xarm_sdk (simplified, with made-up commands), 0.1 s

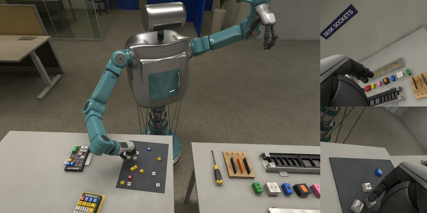R 446 -320 39, 0 -1 -100, -16 99 0, 10, tips 15 29 124, 15 65 125, 6 43 74. L 397 320 530, 0 0 -100, -100 0 0, 96, tips 15 12 123, 21 -106 124, 4 -106 125. Base. Camera 939 -332 819, -69 26 -68, 35 94 0
right.set_servo_cartesian([446.0, -320.2, 39.3, -179.7, -0.3, -170.7])
right.set_gripper_position(93)
right.move_thumb(15.4, 28.8, 124.3)
right.move_index(15.3, 65.1, 125.4)
right.move_middle(6.4, 43.4, 73.9)
left.set_servo_cartesian([396.8, 319.7, 529.9, 179.8, -0.1, -89.9])
left.set_gripper_position(850)
left.move_thumb(15.1, 12.0, 123.1)
left.move_index(21.2, -105.7, 124.2)
left.move_middle(4.1, -106.2, 125.3)
base.move(0.0, 0.0, 0.0)

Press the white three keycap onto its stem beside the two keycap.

right.set_servo_cartesian([438.4, -318.6, 29.3, -179.7, -0.3, -170.5])
right.set_gripper_position(87)
right.move_thumb(15.3, 28.9, 124.3)
right.move_index(15.2, 64.9, 125.3)
right.move_middle(6.4, 43.6, 74.0)
left.set_servo_cartesian([396.6, 319.7, 529.9, 179.8, -0.1, -89.9])
base.move(0.0, 0.1, 0.0)
